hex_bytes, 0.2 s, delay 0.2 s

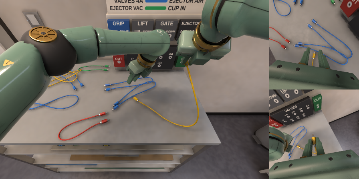R 179 205 332, 10 82 57, 98 0 -18, 13. L -12 347 397, -40 90 15, 69 18 70, 28. Base. Head 0 46. Camera 1286, 0 72 69, 100 0 0

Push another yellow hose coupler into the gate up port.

800800800800800800FFF6F98408497748B87F1BF7800800800800800
